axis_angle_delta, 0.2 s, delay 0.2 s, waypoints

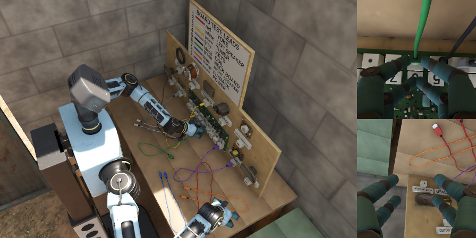R 409 -385 206, 54 20 -82, -34 94 0, 50, tips 19 -33 131, 19 33 131, -19 33 131, -19 -33 131. L 605 110 80, 83 -2 -56, 0 100 -3, 10, tips 18 11 130, 19 -15 130, -19 -5 130, -19 5 130. Base. Camera 15 -732 1318, 31 59 -75, 88 -47 0

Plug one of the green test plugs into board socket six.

right position: 0.0 0.0 0.0; rotation: 0.01 -0.09 1.00 0.5; gripper: 5.0; thumb: 0.0 0.0 0.1; index: 0.0 0.0 0.0; middle: 0.0 0.1 0.0; ring: 0.0 0.0 0.0
left position: 1.8 0.0 0.1; gripper: 0.0; thumb: 0.0 -2.6 -1.5; index: 0.0 4.0 -2.7; middle: 0.0 3.5 -2.8; ring: 0.0 -3.5 -2.8
base: 0.0 0.0 0.0
